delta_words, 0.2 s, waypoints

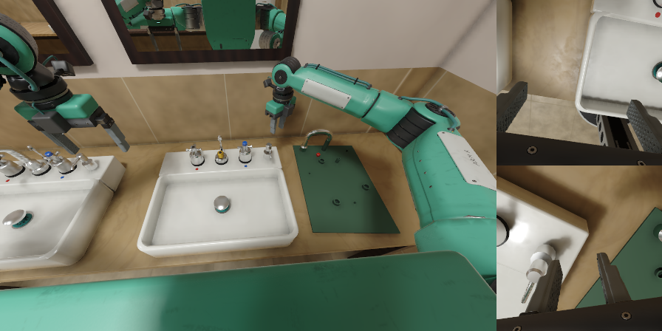R 117 419 541, 0 100 0, 75 0 66, 39. L -361 280 287, 0 100 0, 100 0 8, 110. Base. Camera 631, 0 77 63, 100 0 0

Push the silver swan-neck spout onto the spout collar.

R right 33 down 5 away 16 ccw 9 L right 0 tipaway 0 B500500500
